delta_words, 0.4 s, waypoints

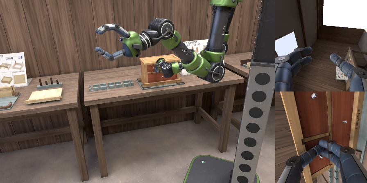R 120 530 1585, -19 51 84, 12 86 -49, 0, tips 0 -3 144, 12 4 146, -12 5 146. L -127 136 711, -86 -25 -45, -23 97 -12, 40, tips 0 29 145, 12 -28 147, -12 -28 147. Base. Camera 1489, -2 41 91, 100 5 0

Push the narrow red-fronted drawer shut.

R right 15 up 18 near 44 tipnear 1 cw 5 open 5t500487502i500511501m500510500 L away 1 tipaway 0i500500500m500500500 B500500500
